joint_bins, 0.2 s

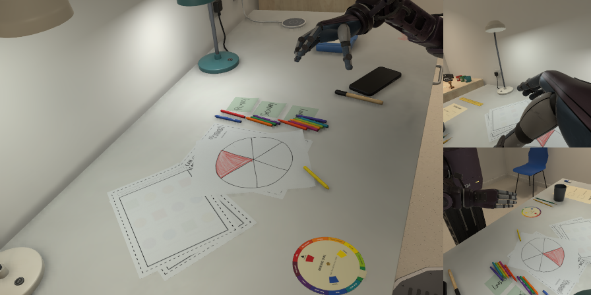R joints 32 50 -19 134 -104 50 -126, 420 -50 995, -4 85 -53, 92 24 30, 81, tips 13 -10 103, 18 89 104, 3 90 105, -11 90 102, -24 88 86. Torso joints 553. Camera 219 715 1382, 42 -68 -60, -89 -44 -13

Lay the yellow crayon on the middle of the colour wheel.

128 128 128 128 128 128 128 255 128 128 128 128 128 128 128 127 128 128 128 128 128 128 128 128
